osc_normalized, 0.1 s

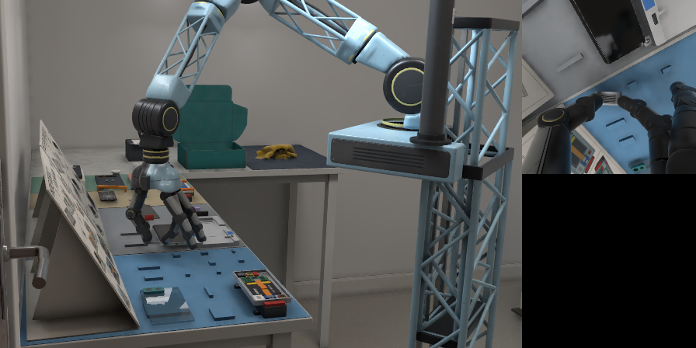R 499 458 856, 0 0 -100, -96 -28 0, 22, tips 0 -22 176, 30 102 173, 0 24 178, -30 103 173. Base. Camera -504 1652 1336, 50 -84 -21, -85 -52 3

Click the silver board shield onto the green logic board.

[-0.006, 0.000, 0.018, 0.000, 0.000, 0.000, 0.90, 0.000, 0.000, 0.000, 0.000, 0.000, 0.000, 0.000, 0.000, 0.000, 0.000, -0.011, 0.003, 0.000, 0.000, 0.000]
